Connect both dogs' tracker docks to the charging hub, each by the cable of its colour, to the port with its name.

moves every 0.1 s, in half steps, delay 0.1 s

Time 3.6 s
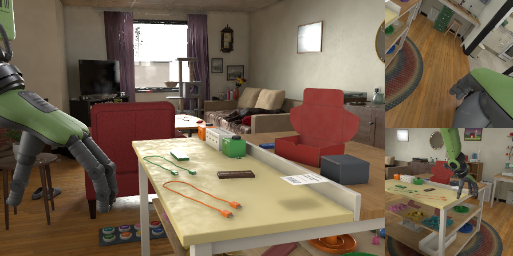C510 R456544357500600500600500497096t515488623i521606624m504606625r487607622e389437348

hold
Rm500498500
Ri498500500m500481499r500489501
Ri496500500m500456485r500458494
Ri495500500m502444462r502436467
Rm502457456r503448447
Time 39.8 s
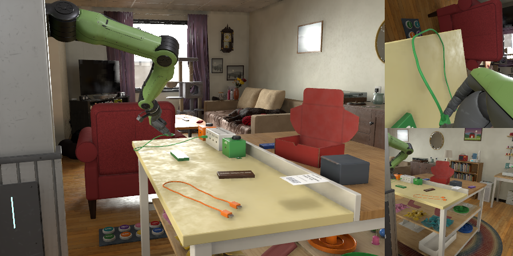C510 R474577646565573521455515588006t514532625i517559626m507545563r490544555e478489564

R488494548507466499500t504526490i504475489
R489496538507472499500t505528488i505473487
R491498525507480499500t505529488i506472487
R494498514504488499500t504526490i505475489
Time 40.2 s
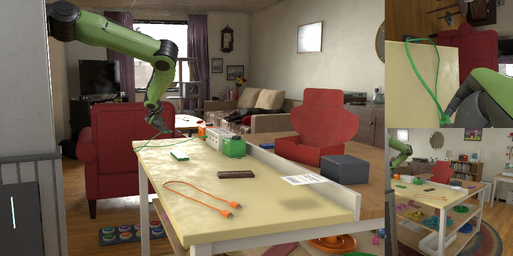C510 R471576656559571538436512576005t514533624i516559626m507545563r490544555e477493564

Rt503517494i503482493
Rt503514496i503486495
R500500500
Ri502486495 B501500499
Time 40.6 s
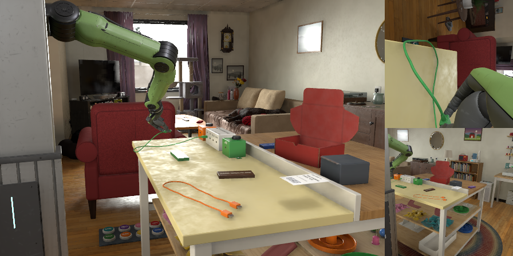C510 R471575657558570541434511574006t514532625i516559626m507545563r490544555e477494564

B505500492
B513500478
B523499462
R500502503 B532499449
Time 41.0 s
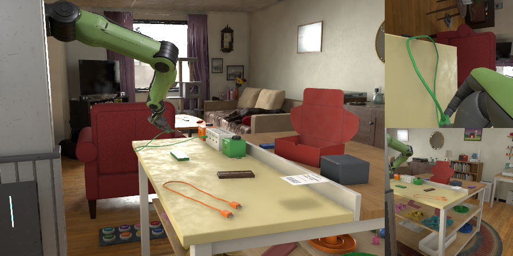C510 R476575656560570539437511577006t514531625i516559626m507545563r490544555e477494563

R501502501 B538498440
R501502501 B542497432
R501500499500502500500 B544497428
R501500499 B544497431
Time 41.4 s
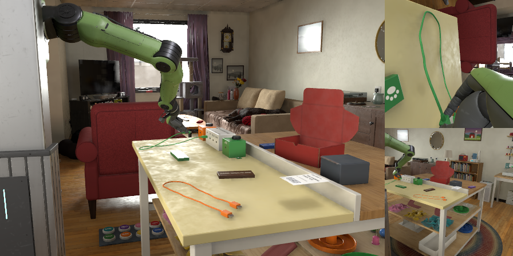C510 R496576648566570526453512588006t514531625i516559626m507545563r490544555e480494557

B541497435
B536498442
B529499454
R499498499 B520499468
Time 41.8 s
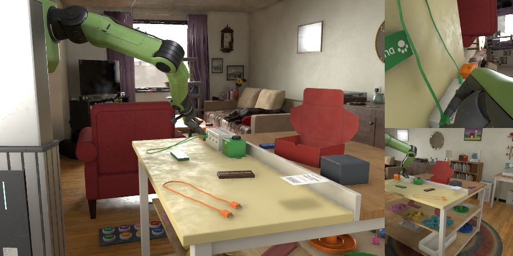C510 R515576638570570513471511595006t514531625i516559626m507545563r490544555e481494551

B511499482
hold
R497496500500498500500
hold
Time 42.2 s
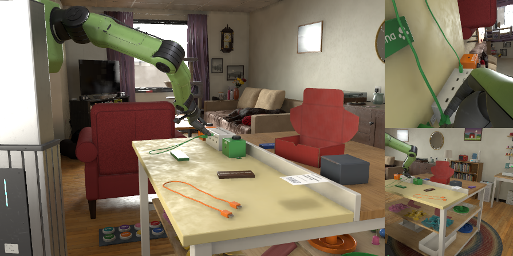C510 R519576635570570510475511596006t514531625i516559626m507545563r490544555e482494549

hold
hold
R507514496503500500500 B500500500
R516530490t501515495
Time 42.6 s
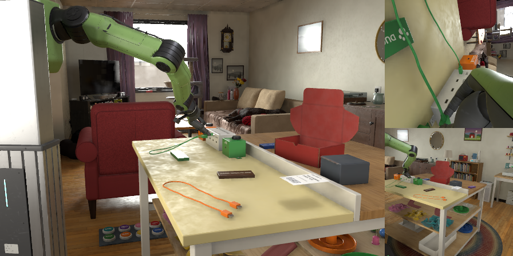C510 R519576635570570511474511596006t514531625i516559626m507545563r490544555e482494549

R526546484506498500500
R533556482507496499500
R534554486509498497500
R531542492509498497500
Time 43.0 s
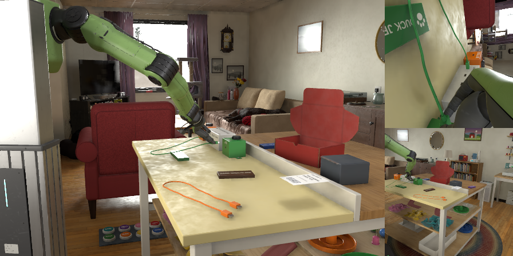C510 R524586632571569515473507596006t513532624i516559626m507545563r490544555e476505547

R526522498509498497500
R518508502
R510500502503500500500
hold
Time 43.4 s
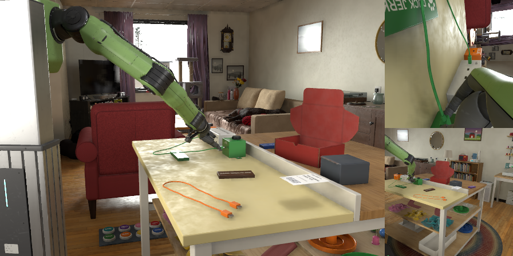C510 R529590631571567519472502596006t513532624i516559626m507545563r490544555e472513549

hold
hold
R504500501501500499500
R508500503
R510500504504500499500
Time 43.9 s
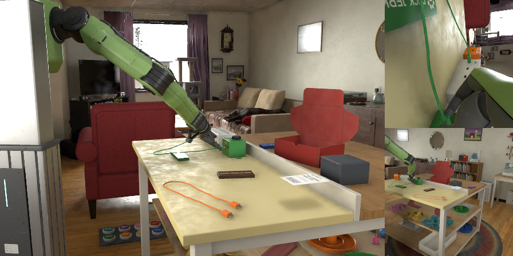C510 R530590631572567520472501596006t513532624i516559626m507545563r490544555e472513550

R510502502
R511502500t503516495i503485494
R513500502500500497500t502519494i503482493
R511500500500500497500t502522493i504479492
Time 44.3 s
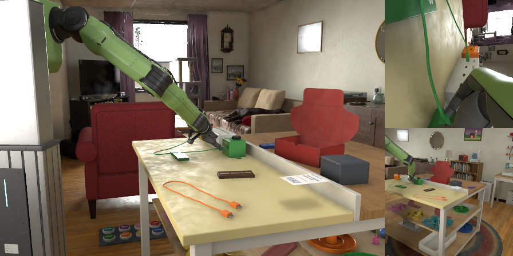C510 R532590632572566521472500596006t515532624i516559625m507545563r490544555e471515551

Rt502525491i504477490
Rt502527490i504474489
Rt502529488i503471486
Rt503529488
